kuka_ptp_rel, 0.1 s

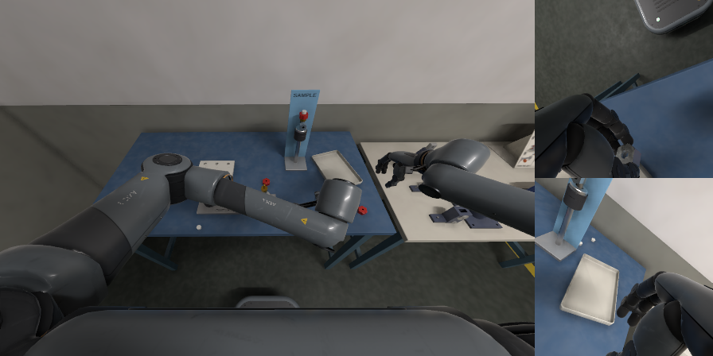R joints -19 94 -2 124 55 -41 47, 501 -401 222, 0 1 -100, 100 0 0, 43, tips 16 17 123, 26 77 124, 6 76 124, -13 40 67. L joints 69 15 -85 113 38 -83 -46, 421 -168 210, 85 2 -52, 46 45 77, 20, tips 17 -30 123, 25 -66 125, 6 -65 124, -14 -43 56. Torso joints 799. Base. Head 0 52. Camera 125 -2 697, 62 0 -79, 0 -100 0

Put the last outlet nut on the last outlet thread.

R: PTP_REL {A1 0.14, A2 0.00, A3 -0.16, A4 -0.08, A5 0.05, A6 0.04, A7 -0.05}
R: GRIP(42.8)
L: PTP_REL {A1 1.19, A2 1.09, A3 -4.42, A4 1.15, A5 -1.98, A6 -2.26, A7 -1.88}
L: GRIP(4.7)
